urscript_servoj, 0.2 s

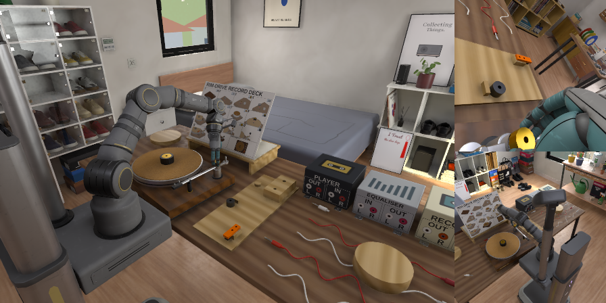R joints -28 46 -33 74 0 95 140, 473 -16 904, 0 0 -100, -80 -60 0, 22, tips 13 22 104, 18 57 105, 3 55 105. Torso joints 501. Base. Camera -203 -683 1417, 66 60 -44, 66 -75 -2
servoj([-0.4844, 0.8005, -0.5797, 1.2913, 0.0077, 1.6645, 2.4457])
rq_move(187)
set_thumb([0.013, 0.022, 0.104])
set_index([0.018, 0.057, 0.105])
set_middle([0.003, 0.055, 0.105])
set_torso([0.501])
set_base([0.000, 0.000, 0.0000])

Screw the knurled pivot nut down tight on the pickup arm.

servoj([-0.6240, 0.6132, -0.5616, 1.5809, -0.2692, 1.3362, 2.1294])
rq_move(174)
set_thumb([0.013, 0.020, 0.104])
set_index([0.018, 0.060, 0.105])
set_middle([0.003, 0.058, 0.105])
set_base([0.000, 0.000, 0.0001])
